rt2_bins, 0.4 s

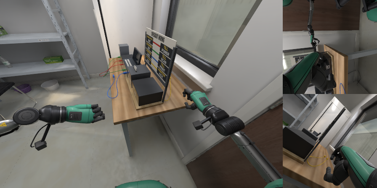R 490 -290 905, 67 11 -74, 73 12 67, 14, tips 17 26 106, 18 68 107, 6 43 74, -10 40 66, -21 39 60. L 447 171 895, 72 -22 -65, 29 96 0, 17, tips 17 -24 106, 17 -70 108, 7 -43 74, -10 -40 66, -21 -39 59. Base. Head -6 34. Camera 151 -10 1283, 73 -8 -68, -10 -100 1

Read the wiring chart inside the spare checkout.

0 128 128 128 128 128 128 216 128 128 128 128 128 128 128 128 128 128 128 128 128 128 128 128 128 128 128 128 128 210 128 128 128 128 128 128 128 128 128 128 128 128 128 128 128 129 110 138 128 128
